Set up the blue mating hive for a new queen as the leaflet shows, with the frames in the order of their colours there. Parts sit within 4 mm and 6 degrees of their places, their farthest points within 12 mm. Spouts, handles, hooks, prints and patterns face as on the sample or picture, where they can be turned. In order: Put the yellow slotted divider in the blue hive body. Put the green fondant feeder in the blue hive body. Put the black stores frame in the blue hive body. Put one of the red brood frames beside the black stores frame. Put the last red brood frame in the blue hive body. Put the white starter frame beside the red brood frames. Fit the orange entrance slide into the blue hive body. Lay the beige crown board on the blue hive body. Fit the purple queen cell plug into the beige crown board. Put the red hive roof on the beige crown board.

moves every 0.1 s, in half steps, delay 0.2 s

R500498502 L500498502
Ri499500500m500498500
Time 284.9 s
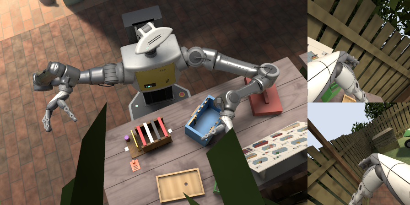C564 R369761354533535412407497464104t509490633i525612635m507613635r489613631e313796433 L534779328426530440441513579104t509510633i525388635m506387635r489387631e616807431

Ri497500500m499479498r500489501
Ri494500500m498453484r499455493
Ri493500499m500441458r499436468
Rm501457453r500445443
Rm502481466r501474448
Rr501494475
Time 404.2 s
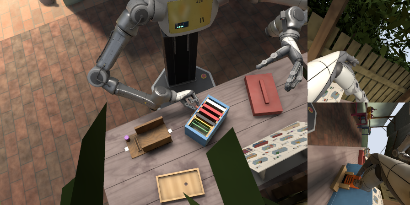C564 R523834402562560449568492573001t517539634i517563636m507549568r489547560e397784431 L583704370426530440440513579104t509510633i525388635m506387635r489387631e664732473

hold
Rt501510497i502487496
Rt501504499i501496499
Rt500499500i500501500
hold
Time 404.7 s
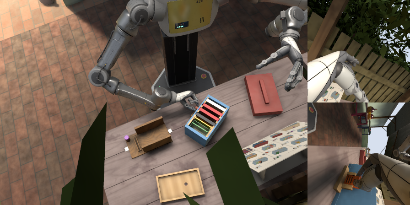C564 R523836402562560449568492573001t517539634i517563636m507549568r489547560e398785432 L583704370426530439440513579104t509510633i525388635m506387635r489387631e664732473

Rt500499500
Rt500499500i500501500
Rt500497500i500503500
Rt499493499i499507499m500499503r500499503
Rt499495500i499505500m500500505r500499506
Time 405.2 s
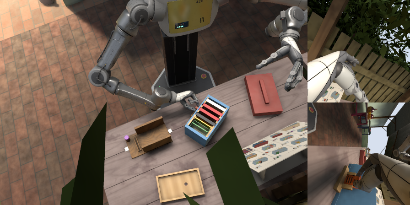C564 R523836402562560449568492573004t516537634i517565636m507549568r489547560e398785432 L583704370426530439440513579104t509510633i525388635m506387635r489387631e664732473

Ri499503500m500499509
Rr500499506
Rm499501504r500498505
Rm500500502r500498504
Rm500500502
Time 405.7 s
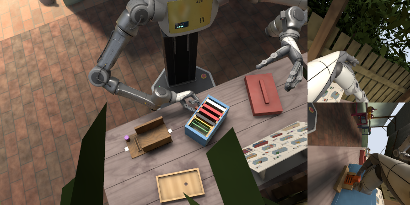C564 R523836402562560449568492573012t515531634i516571636m507547576r489545567e398785432 L583704370426530439440513579104t509510633i525388635m506387635r489387631e664732473

Rm500499503r500500501
R498498502r500500501
R488492511m500500502
R475480519m500500501
R463460528
R461438528
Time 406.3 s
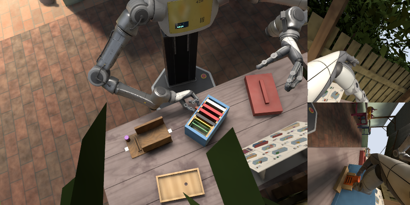C564 R522835403562560449568492573012t515531634i516571636m507547580r489543571e397785432 L583704370426530440440513579104t509510633i525388635m506387635r489387631e664732473

R473416515500500502500
R490404492500502502500
R504418454500508506500e503416432
R511442421500514508500e521424427
R512462401500518510500e533430427
